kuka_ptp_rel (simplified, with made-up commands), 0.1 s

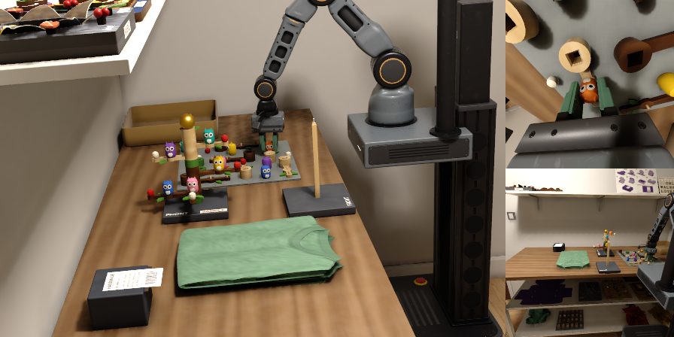R joints 6 32 122 0 26 96, 437 -37 861, 0 0 -100, 98 -21 0, 26. Torso joints 523. Base. Camera 525 2159 1594, -1 -94 -34, -100 4 -8

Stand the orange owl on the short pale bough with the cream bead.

GRIP(37.3)
